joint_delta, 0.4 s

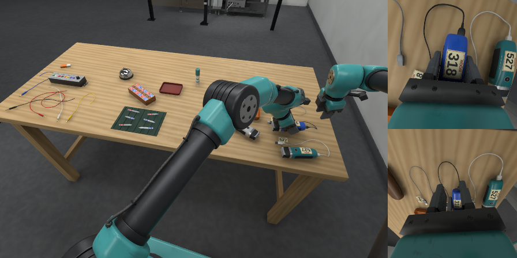R joints 9 51 63 149 -57 76, 776 -320 133, 13 -13 -98, -94 -34 -8, 30. L joints -27 75 56 26 34 109, 749 -225 43, 16 -65 -74, -97 -24 0, 47. Camera 45 23 718, 63 19 -76, 29 -96 0

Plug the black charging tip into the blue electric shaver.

R522498466521485433500 L472547446411506596484
